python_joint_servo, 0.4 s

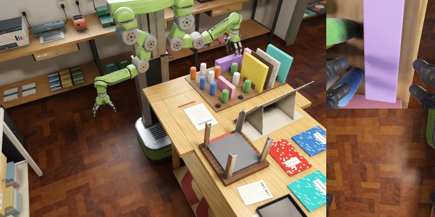R joints 80 -53 67 80 148 103 -23, 128 -473 806, 2 -14 -99, 0 99 -14, 126, tips 18 -74 147, 18 74 147, -18 74 147, -18 -74 147. L joints 84 -24 93 47 75 -154 -13, 161 588 1006, 16 0 -99, -99 -3 -16, 79, tips 18 47 147, 18 -47 146, -18 -47 146, -18 47 147. Torso joints 744. Base. Camera 1490 -528 2070, -67 25 -70, 40 91 -6
right.servo_j([1.402, -0.930, 1.161, 1.394, 2.584, 1.795, -0.393])
right.gripper.move(0.126)
right.move_thumb(0.018, -0.074, 0.147)
right.move_index(0.018, 0.074, 0.147)
right.move_middle(-0.018, 0.074, 0.147)
right.move_ring(-0.018, -0.074, 0.147)
left.servo_j([1.463, -0.418, 1.630, 0.819, 1.302, -2.680, -0.230])
left.gripper.move(0.079)
left.move_thumb(0.018, 0.047, 0.147)
left.move_index(0.018, -0.047, 0.146)
left.move_middle(-0.018, -0.047, 0.146)
left.move_ring(-0.018, 0.047, 0.147)
torso.move(0.744)
base.move(0.000, 0.000, 0.000)

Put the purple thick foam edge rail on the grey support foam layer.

left.servo_j([1.458, -0.416, 1.573, 0.860, 1.270, -2.643, -0.259])
left.gripper.move(0.068)
left.move_thumb(0.018, 0.041, 0.147)
left.move_index(0.018, -0.042, 0.146)
left.move_middle(-0.018, -0.042, 0.146)
left.move_ring(-0.018, 0.042, 0.147)
